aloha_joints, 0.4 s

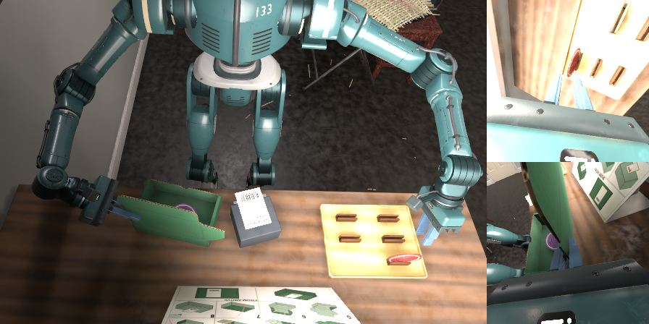R joints 38 44 -32 76 104 -80 -75, 520 -226 147, 8 81 -59, 99 -10 -1, 7. L joints 54 70 -54 81 73 -68 -77, 536 505 163, 39 4 -92, -92 -8 -39, 24. Torso joints 427. Base. Camera 814 25 939, -51 2 -86, -5 100 5
[0.941, 1.220, -0.938, 1.409, 1.273, -1.181, -1.347, 0.22, 0.671, 0.765, -0.551, 1.318, 1.821, -1.395, -1.305, 0.06, 0.427, 0.000, 0.000, 0.000]

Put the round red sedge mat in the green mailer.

[1.101, 0.966, -0.987, 1.029, 1.237, -1.423, -1.526, 0.22, 0.670, 0.767, -0.550, 1.321, 1.823, -1.394, -1.305, 0.00, 0.427, 0.000, 0.000, 0.000]
